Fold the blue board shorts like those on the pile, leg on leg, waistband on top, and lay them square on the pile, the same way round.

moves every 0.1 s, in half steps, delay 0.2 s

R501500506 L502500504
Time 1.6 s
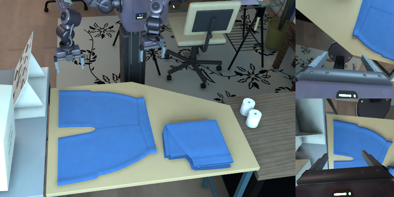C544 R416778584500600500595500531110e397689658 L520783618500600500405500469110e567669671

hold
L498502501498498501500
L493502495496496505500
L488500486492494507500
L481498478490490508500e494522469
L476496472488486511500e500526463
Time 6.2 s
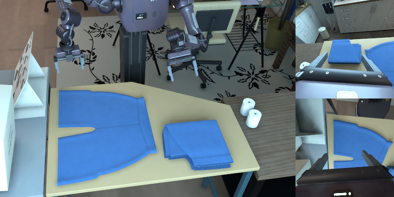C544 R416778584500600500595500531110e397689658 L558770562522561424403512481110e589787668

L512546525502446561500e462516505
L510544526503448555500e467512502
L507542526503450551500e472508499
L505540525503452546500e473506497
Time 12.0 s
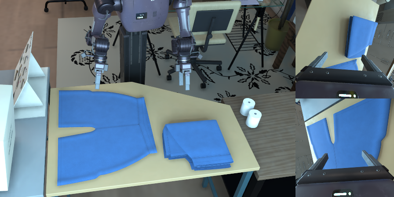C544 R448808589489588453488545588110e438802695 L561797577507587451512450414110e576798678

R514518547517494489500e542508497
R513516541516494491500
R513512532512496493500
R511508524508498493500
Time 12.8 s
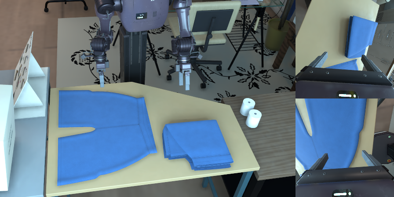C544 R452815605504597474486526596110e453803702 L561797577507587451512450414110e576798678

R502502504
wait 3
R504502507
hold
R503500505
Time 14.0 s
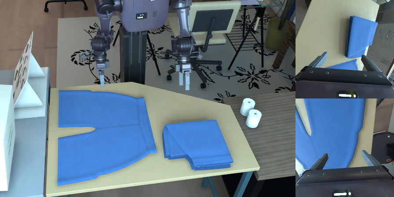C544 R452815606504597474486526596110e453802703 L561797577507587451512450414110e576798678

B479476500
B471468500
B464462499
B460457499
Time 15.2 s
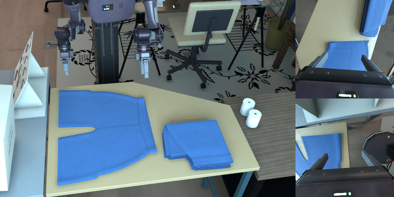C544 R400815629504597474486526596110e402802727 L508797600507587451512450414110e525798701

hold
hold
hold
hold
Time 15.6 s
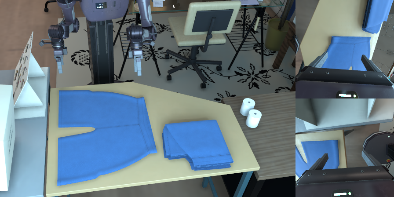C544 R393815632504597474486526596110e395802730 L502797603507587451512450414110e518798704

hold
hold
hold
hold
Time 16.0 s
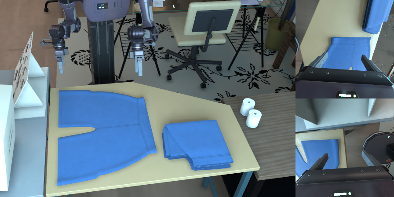C544 R394815632504597474486526596110e396802730 L502797603507587451512450414110e519798704

hold
hold
R497502499501500502497 L500508504503500501497
R499506494503500501500 L501518502505500502491
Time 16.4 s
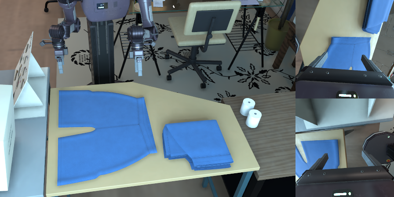C544 R394815632504597475486526596110e396802730 L502797603507587451512450414110e518798704

R502510487504500500500 L501524497507500501500
R503510485504500500500 L503528496510500501492
R505512484504500500487 L506532494512500500500
R506514483505500502480 L506534494513500502492
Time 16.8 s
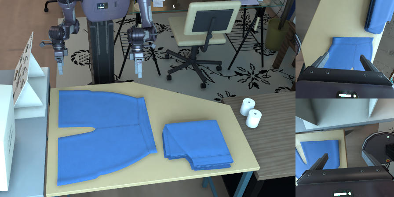C544 R394816630503597477486524596108e394803726 L502800602506589454512454412101e517798704

R505514479507498501500 L504536495513500502500
R504516477507500501492 L506538494513498502491
R506518478507500501500 L506540494514498501500
R506518478507500501491 L507542496515500503491
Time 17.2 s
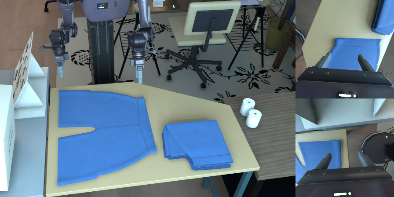C544 R395818625502598481486519597087e392805719 L503808600505593463513463408087e513797702

R505520479507500501500 L507542496515500503500
R505522481508500502491 L505542497517500502492
R505524484508500502500 L505540497517498502500
R503526485507500501500 L506540499515498503500
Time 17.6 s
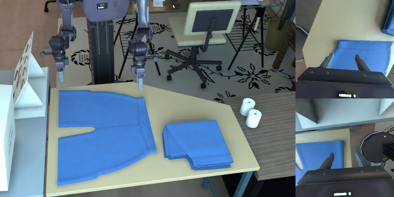C544 R396822619502599487486513598070e392806711 L504818598503597475514475404069e509796698

R504526486506498499500 L505538502513500502500
R504526491504498500497 L505534502510500501496
R503528494505500502500 L505532502509500500500
R502530495 L505530504509500500500
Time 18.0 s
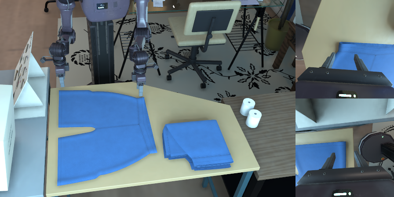C544 R396827615501600494485507599061e391807705 L505827597501599487514487402061e507793694

R502528495503500501500 L505528504507498501500
R504526498504500500500 L506524503507498501500
R502522499 L505522504507500501500
R502522499503500501497 L503520505505500502497
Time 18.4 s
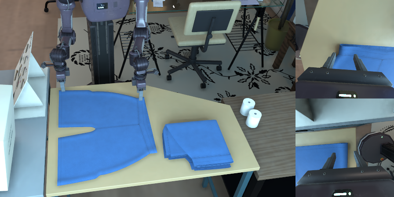C544 R397834612500600498485502599058e392807703 L505834597501600495515495401057e505791691

R501518502 L504516507504500500500
R501514502 L506510506
R502508504502500499500 L507506505502498499500
R502504504 L506502506500498500500
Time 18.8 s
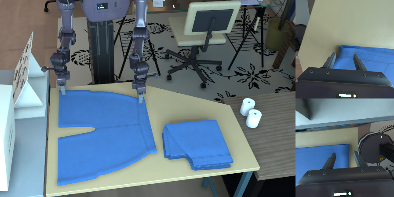C544 R397838611500600500485500599055e392807703 L505838597500600500514500401057e504790690

L505498504
hold
hold
hold
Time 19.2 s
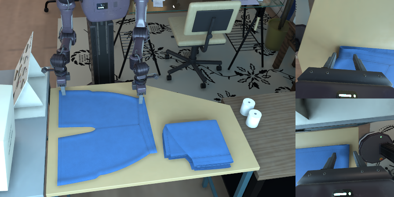C544 R397839611500600500485500599055e393807702 L505839597500600500515500401054e504790690

hold
hold
L507500508
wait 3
L505500504
R502504504 L505504504
R502506504 L505506504
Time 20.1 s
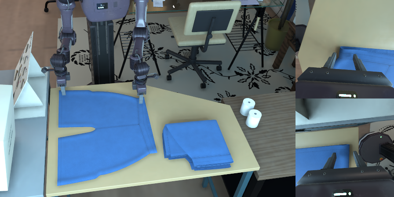C544 R397839611500600500485500599055e393807702 L505839597500600500515500401054e504790690

R500508504 L506506506
R500506504
R502506504 L505502504
R502506504 L505502504
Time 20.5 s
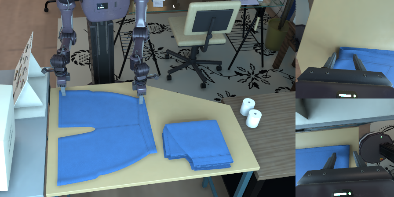C544 R397840611500600500485500599055e393807703 L505840597500600500515500401054e504790690

R502508504 L505502504
R500508504 L506504506
R500506504
R502506504 L503502505
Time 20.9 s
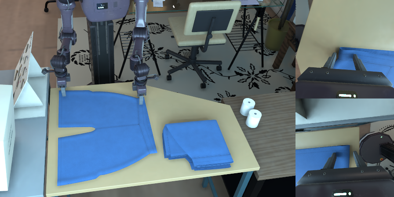C544 R397841611500600500485500599055e393807703 L505841597500600500515500401054e504790690

R502506504 L505502504
R502506504498500501495 L505502504500500500496
R502508504 L505502504
L505502504
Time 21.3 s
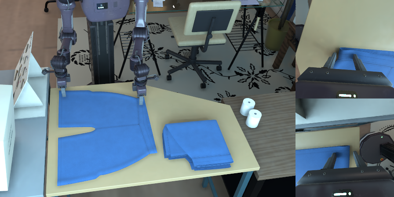C544 R397842611500600500485500599055e393807703 L505842597500600500514500401054e503790690

L505504504
hold
L504504507
R500508504502500499495 L504504507500498500495
hold
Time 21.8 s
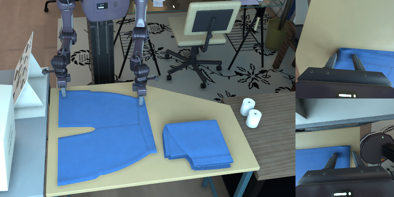C544 R397842611500600499485501599050e393807704 L505842597500600500514500401050e503790690

L504506507
hold
R501506506 L506506506502500499500
hold
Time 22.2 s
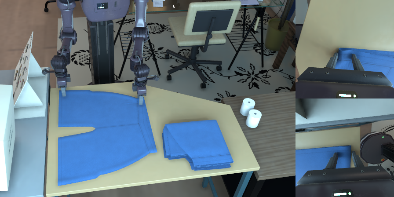C544 R397842611500600499485501599045e393807704 L505842597499600499515499401045e503790690

R500508504
hold
R500506504503500501494 L504506507502498499494
hold
R500508504
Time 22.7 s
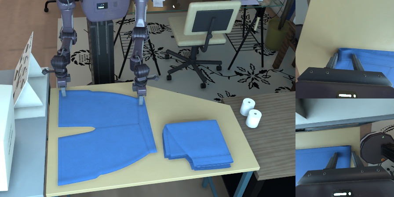C544 R397842611500600499486501599045e393807703 L505842597500600499515499401045e503790690

hold
hold
L505506509502500499500
R499508507503500501495 L505506509502500499495
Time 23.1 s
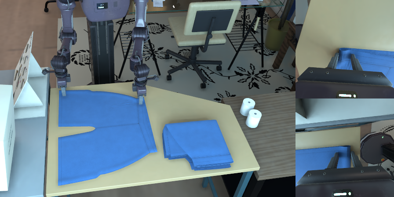C544 R397842611500600499485501599039e393807703 L505842597500600499515499401039e503790690

hold
hold
hold
R501508506502500499494 L506506506502500499495
hold
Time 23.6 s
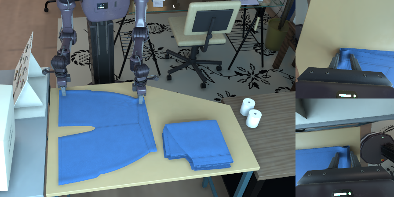C544 R397842611500600499485501599035e393807703 L505842597500600499515499401034e503790690

hold
hold
R499510507503500501495 L505506509500498500494
hold
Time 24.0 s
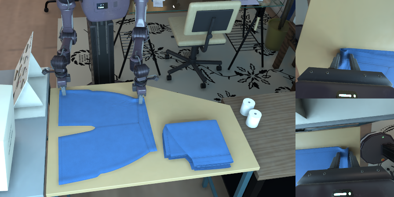C544 R397842611500600499485501599029e393807703 L505842597500600500514500401030e503790690

R499508507
hold
R500508504503500501495 L506508506502500499495
hold
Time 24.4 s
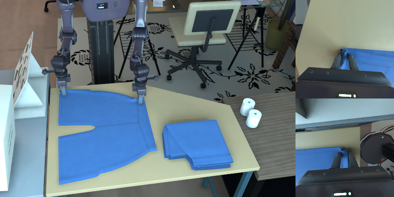C544 R397842611500600499485501599025e393807703 L505842597500600499515499401024e503790691

L505506509
hold
R499508507502500499494 L506506506502498499495
hold
hold
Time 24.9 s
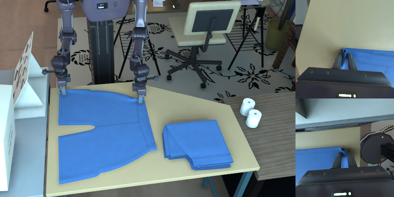C544 R397842611500600499485501599020e393807703 L505842597500600499514499401019e503790690

hold
R501508506503500501495 L507506508502500499494
hold
L506508506
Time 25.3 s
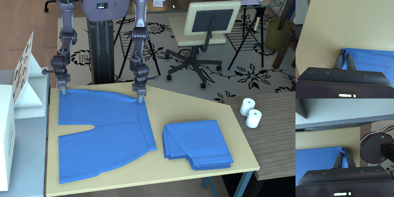C544 R397842611500600499485501599015e394807703 L505842597500600499515500401015e503790690

hold
R498510505500500500496 L507506508500498500497
hold
R498510505503500501500
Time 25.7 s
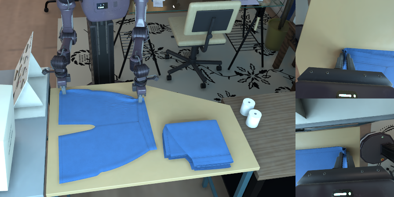C544 R397842611500600499485501599009e393807703 L505842597500600500514500401007e503790690

R498508505
R498508505503500501495
R500510504501500502495
hold
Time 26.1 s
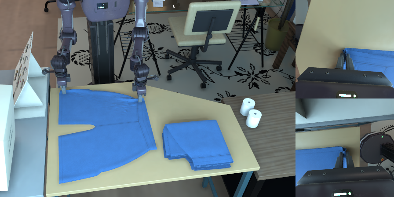C544 R397842611500600499485501599004e393807703 L505842597499600500515500401007e503790690

R498508505
R498508505502500499500
R498508505502500499490
L506506506
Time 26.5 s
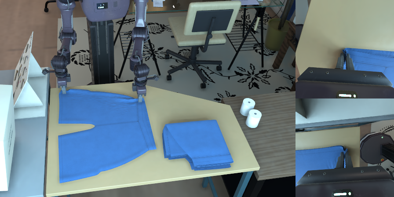C544 R397842611500600499485501599004e393807703 L505842597499600500515500401007e503790690

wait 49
R500504504498500501500 L506504506499500498500
R500498504496500500500 L506502506
R498492505495502498500 L507500508497498499500
R500486504495502498500 L505498509495498498500
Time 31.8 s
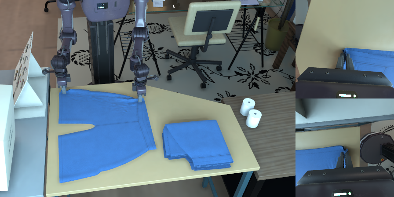C544 R397842611500600498485502599004e393807704 L505842597500600499514499401007e503791691

R502482504493500499500 L505496509495500498500
R502480504490500499500 L505492509495500498500
R500478504488500500500 L505490509495500498500
R502476504488500500500 L505492509495500498500
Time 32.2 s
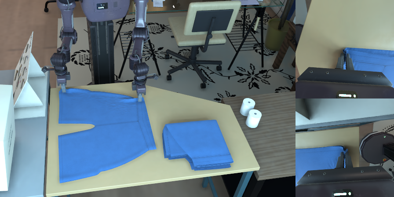C544 R397838611501600493486507599004e394807706 L505841598500600496514496401006e504793693

R502474504489500497500 L503490510494498497500
R502472504489500497500 L503490510492498498500
R502470504487500498500 L504490511493500499500
R500470504486500499500 L504488511492500498500
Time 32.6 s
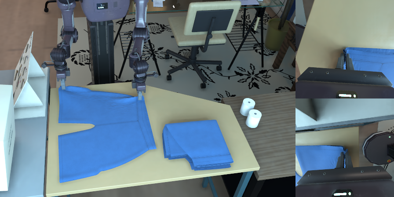C544 R397833611502599486486514598004e395807709 L505839599501600492514492401006e504794695

R500468504486500499500 L503486514489500497500
R503464505483500498500 L502486515489500497500
R503462505482500496500 L502486515487498498500
R502460504482500496500 L502484517486498499500
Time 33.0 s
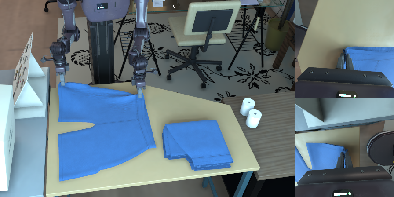C544 R397825612503597475486526596004e397806714 L505836601503599484514484402006e506798701

R502460499481500499500 L502484517486500499500
R503460496480500497500 L501484513486500496500
R502458492480500497500 L500482512486500496500
R504458486480500497500 L502480508485500497500
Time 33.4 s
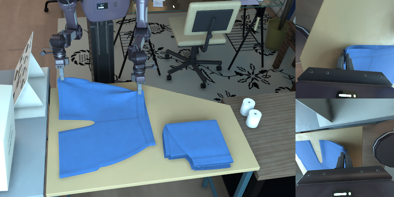C544 R397817611505593463487537592004e400806716 L505833603503597475514475404005e507800707

R505460479482500496500 L504480503485498497500
R505462472483500498500 L503478496485498497500
R506464462486500499500 L505478488485500497500
R507466455488500500500 L505478484487500498500
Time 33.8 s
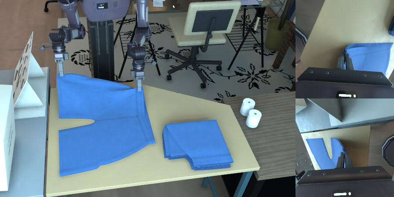C544 R398806607507586449488551585004e406806714 L504828604506593463514463408005e509802712

R508468448490500499500 L506478478487500498500
R507472443490500499500 L507476471485500497500
R510476440489500497500 L508478468485500497500
R511478437489498497500 L507478467487500498500
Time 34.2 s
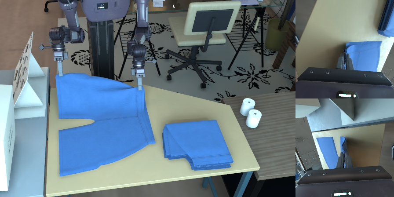C544 R400799596508581442489558581004e405807702 L505823599507589454513454412005e508802711

R511480432488500500500 L509480463487498498500
R512482431490500499500 L510482460487498498500
R511488432493500499500 L508486461489500497500
R511492437 L508486461492500498500
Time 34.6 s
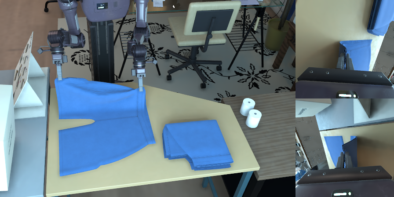C544 R402794580509577437489564576004e407805689 L506819590508583446512445417005e505801707

R510494440500500500500 L509490463495500498500
R510496440503500501500 L510494465495500498500
R509498442503500501500 L508496466e494472453
R509500447503500501500 L509496467497498499500e502470451
